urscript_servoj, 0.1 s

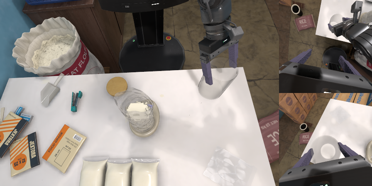R joints -46 67 -4 61 -22 39 21, 583 283 165, 38 27 -88, 57 -82 0, 99. L joints 49 -8 42 103 -14 81 -6, 402 321 367, 0 0 -100, 0 -100 0, 110. Torso joints 550. Camera 886 70 689, -40 -13 -91, -2 99 -13
servoj([-0.8018, 1.1738, -0.0761, 1.0689, -0.3801, 0.6871, 0.3733]) # right
rq_move(27) # right
servoj([0.8584, -0.1479, 0.7247, 1.7964, -0.2521, 1.4125, -0.1025]) # left
rq_move(0) # left
set_torso([0.550])

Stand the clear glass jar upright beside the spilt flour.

servoj([-0.8027, 1.0963, -0.0788, 1.1489, -0.3814, 0.6816, 0.3701]) # right
rq_move(56) # right
